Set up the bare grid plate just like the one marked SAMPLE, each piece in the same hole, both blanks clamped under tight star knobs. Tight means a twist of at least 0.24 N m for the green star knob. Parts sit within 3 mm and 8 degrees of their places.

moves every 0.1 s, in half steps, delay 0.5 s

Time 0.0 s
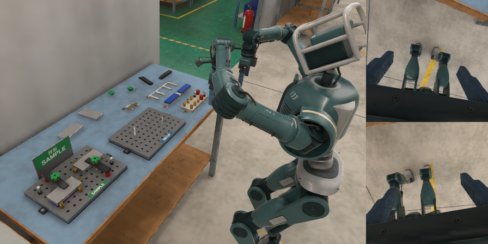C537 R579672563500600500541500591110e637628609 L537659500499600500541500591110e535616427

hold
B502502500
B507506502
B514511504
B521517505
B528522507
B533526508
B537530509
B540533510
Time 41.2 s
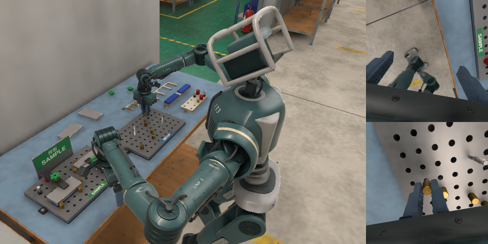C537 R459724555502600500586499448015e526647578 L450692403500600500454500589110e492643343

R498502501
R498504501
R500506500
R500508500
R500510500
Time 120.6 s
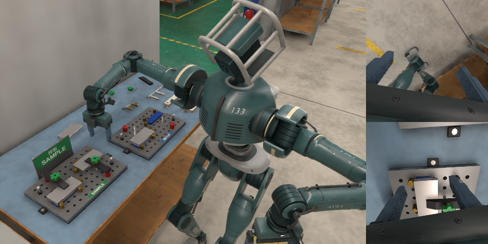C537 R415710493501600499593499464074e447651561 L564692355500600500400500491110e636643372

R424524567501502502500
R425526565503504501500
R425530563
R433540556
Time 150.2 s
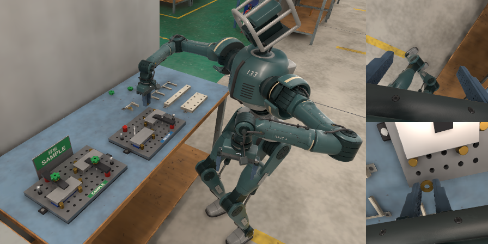C537 R461719573500600500449500414021e496659639 L551692427500600500405500530110e624643414

R520514478
R504510494500500500500
R500504500
hold
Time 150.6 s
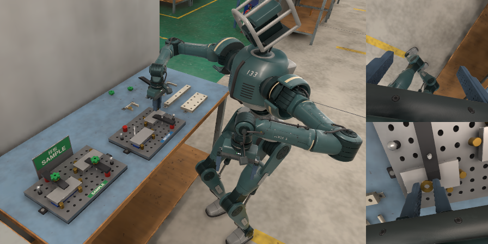C537 R476715556500600500449500414021e491661630 L551692427500600500405500530110e624643414

hold
R498502501
hold
R500504500
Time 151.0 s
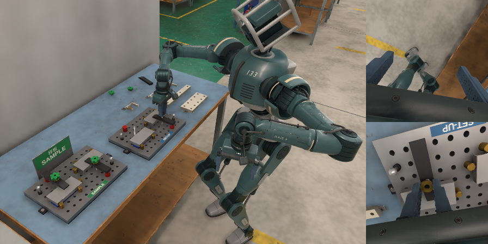C537 R482717549500600500449500414021e488663624 L551691427500600500405500530110e624643414

R500508500
R500510500
R499510498
R499510498
R500510500
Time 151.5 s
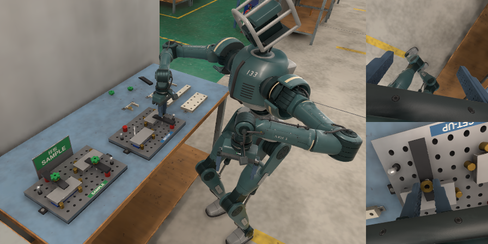C537 R481717550500600500449500414021e488663624 L551692427500600500405500530110e624643414

R500510500
R500510500
R500508500
hold
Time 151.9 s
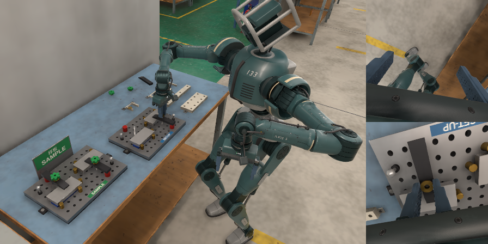C537 R481719549500600500449500414021e488664624 L551692427500600500405500530110e624643414

hold
R500500500500500500526
R500498500
R500490500
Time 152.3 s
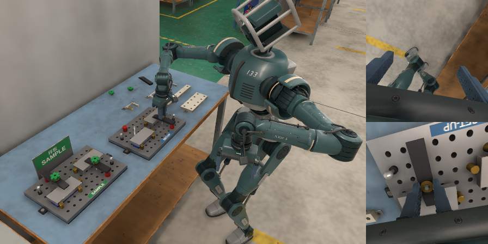C537 R481722549500600500449500414021e488665624 L551692427500600500405500530110e624643414

R498480505500496500500
R485468529500478500500
R468462554500458500500
R456470573500442500500
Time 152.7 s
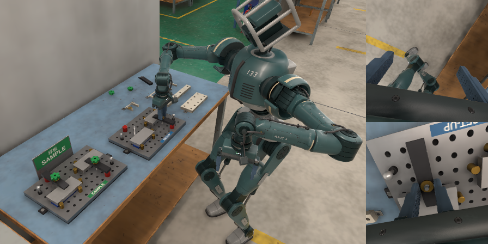C537 R481722549500600500449500414029e488665624 L551692427500600500405500530110e624643414

R450484581500434500500
R447494585500430500500
R448500586500428500500e537484551
R450502586501428502500e534482543
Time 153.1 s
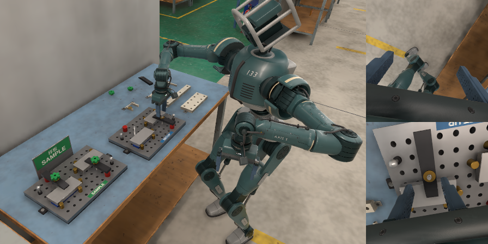C537 R479717554500600500459500409047e489663626 L551692427500600500405500530110e624643414

R450504586503428501500
R450508586503428501500
R448510586500430500500
R448510586500430500500
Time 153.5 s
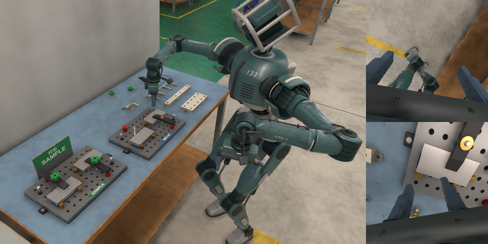C537 R468713571500600499508499400047e497659639 L551691427500600500405500530110e624643414

R449510584500430500500
R449512584501428502500
R449516584501428502500
R450518586501428502500
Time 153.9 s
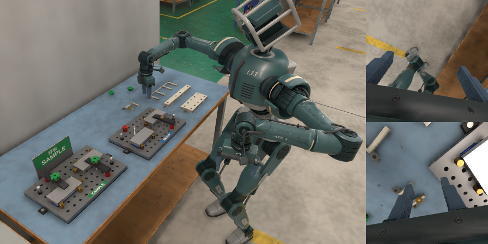C537 R457715590500600500558500419047e504656648 L551692427500600500405500530110e624643414

R449520584501428502500
R449524584502430499500
R448528582502430499500
R455538576501436502500
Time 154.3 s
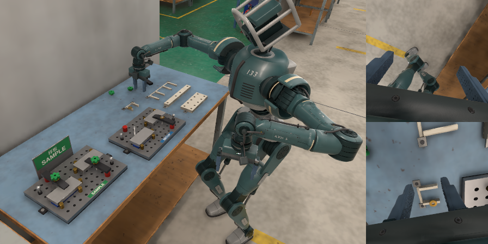C537 R446717609500600499592500460047e507656651 L551692427500600500405500530110e624643414

R463544562501446502500
R477532536501468502500
R493516509
hold
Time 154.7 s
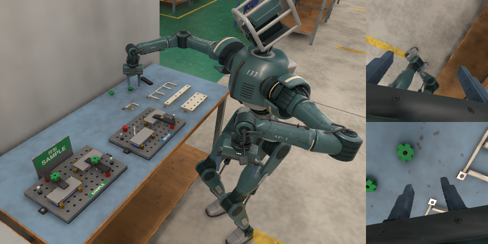C537 R434722628501600500599499512047e506657650 L551691427500600500405500530110e624643414

hold
hold
R498508501
R498514501
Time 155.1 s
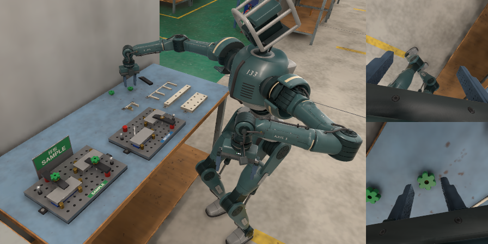C537 R428729639500600499591500542047e501660644 L551692427500600500405500530110e624643414

R499520498
R499522498
R500518500
R500514500
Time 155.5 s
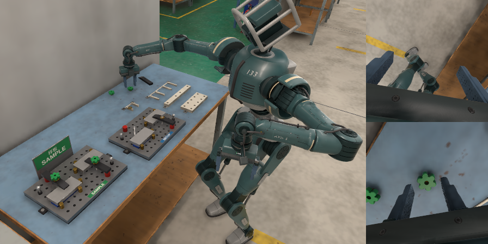C537 R428730639500600500591500542047e501661645 L551692427500600500405500530110e624643414

R500508500e495496498
R500506500
hold
hold
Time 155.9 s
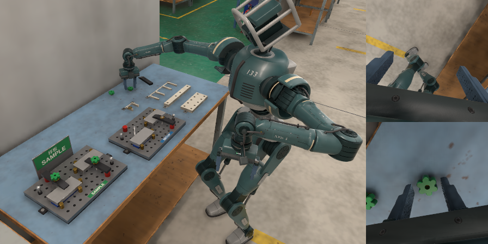C537 R427734639500600500591500542047e501662643 L551692427500600500405500530110e624643414

hold
R500500500500500500460
R500500500500500500460
R500500500500500500460
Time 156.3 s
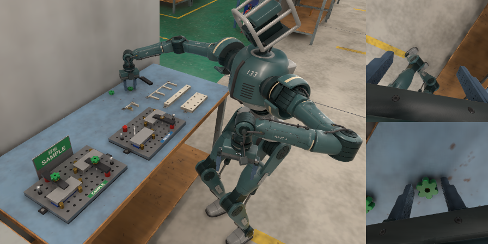C537 R427736639500600500591500542047e500662643 L551692427500600500405500530110e624643414

R500500500500500500467
hold
hold
R499490498
R499474498
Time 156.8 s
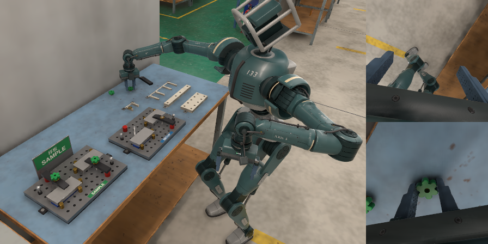C537 R427736639500600500591500542033e500662643 L551691427500600500405500530110e624643414

R508460487500490500500
R523452464500472500500
R536452440500456500500
R544460427499444498500
R550468419501440497500
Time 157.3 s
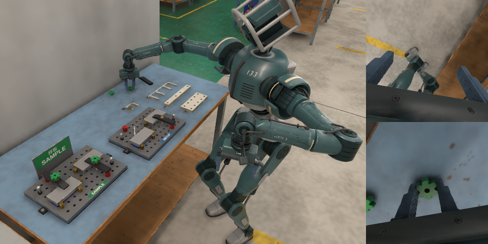C537 R427735639500600499591500542032e500662643 L551692427500600500405500530110e624643414

R551474416500438500500
R550476414500436500500
R553478415499436498500
R551480412499436498500
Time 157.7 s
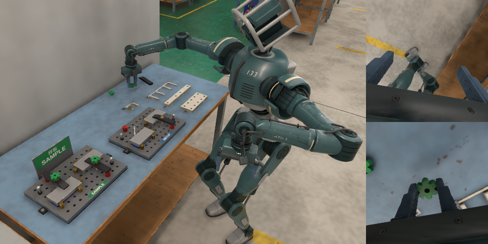C537 R433725629499600500577501563032e504658648 L551692427500600500405500530110e624643414

R552480414499436498500
R552482414499436498500
R552484414500436500500
R551486412500436500500e474498475
